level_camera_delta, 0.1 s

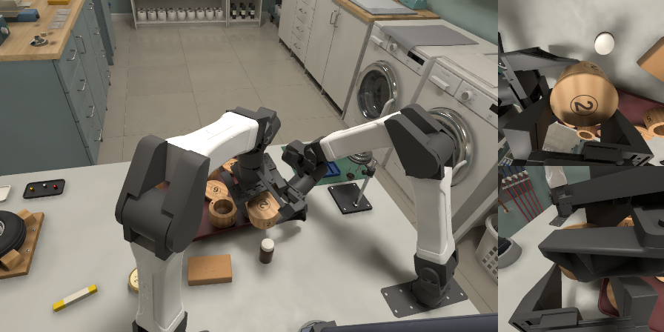R 80 583 488, -68 40 -61, -69 -7 72, 74. L 67 578 490, 12 97 20, -90 20 -39, 75. Camera 690, 4 67 74, 100 -6 0

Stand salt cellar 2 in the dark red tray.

R500500500500500500494 L500500500500500500493
